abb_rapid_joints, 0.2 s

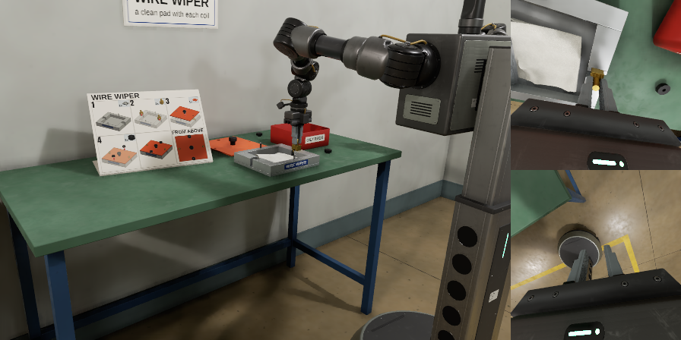R joints 114 55 -121 140 -73 1 -2, 358 -342 138, 0 0 -100, -12 -99 0, 30. L joints 103 19 -126 87 -59 14 -14, 576 202 80, 0 0 -100, 14 -99 0, 13. Torso joints 783. Base. Camera -709 1220 481, 80 -51 -31, -53 -85 2
T_ROB_R: MoveAbsJ [114.1,55.4,-120.6,140.4,-73.0,0.6,-1.7], vmax, fine, tool0;
T_ROB_R: g_MoveTo 30.0;
T_ROB_L: MoveAbsJ [102.8,18.7,-125.7,87.0,-59.2,13.8,-13.8], vmax, fine, tool0;
T_ROB_L: g_MoveTo 13.1;
Set_torso [783.3];
Set_base [0.0,0.0,0.0];

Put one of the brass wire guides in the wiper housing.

T_ROB_R: MoveAbsJ [114.1,55.4,-120.6,140.5,-73.0,0.5,-1.7], vmax, fine, tool0;
T_ROB_L: MoveAbsJ [101.0,18.4,-126.1,86.1,-58.3,12.6,-14.1], vmax, fine, tool0;
T_ROB_L: g_MoveTo 0.3;
